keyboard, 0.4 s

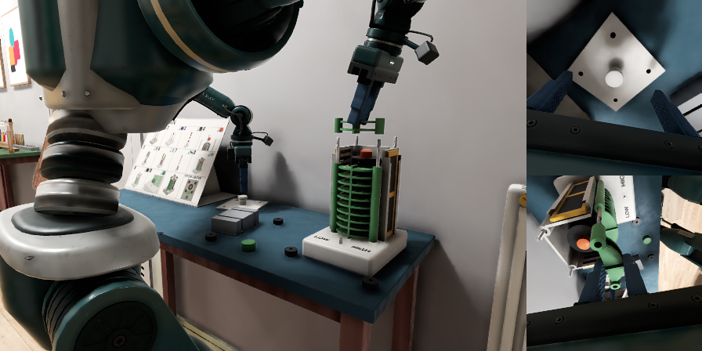R 179 6 637, -23 95 21, -66 0 -75, 24. L -64 211 1011, 0 100 0, 13 0 -99, 108. Base. Camera 285, 0 18 98, 100 0 0

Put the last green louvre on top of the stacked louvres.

R> f8 x4
